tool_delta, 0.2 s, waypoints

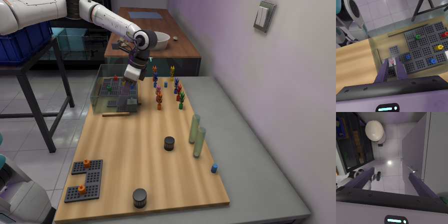R -98 253 -207, 0 100 0, -8 0 -100, 128. L -157 430 649, -37 93 1, 2 0 100, 24. Base. Camera 486, 4 59 80, 100 -6 0

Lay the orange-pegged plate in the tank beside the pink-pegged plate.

R500500500 L504500489500500500505 B500500500
